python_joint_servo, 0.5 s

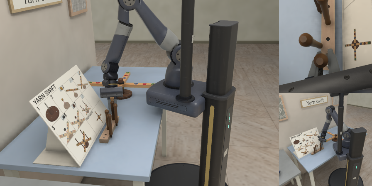R joints -45 47 109 54 35 44, 243 329 66, -31 35 -88, 74 67 0, 13. Torso joints 578. Base. Camera -588 1196 670, 56 -73 -39, -80 -59 -4
arm.servo_j([-0.783, 0.822, 1.901, 0.946, 0.612, 0.776])
arm.gripper.move(0.013)
torso.move(0.578)
base.move(0.000, 0.000, 0.000)

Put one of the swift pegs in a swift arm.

arm.servo_j([-0.782, 0.778, 1.906, 0.900, 0.636, 0.831])
arm.gripper.move(0.009)
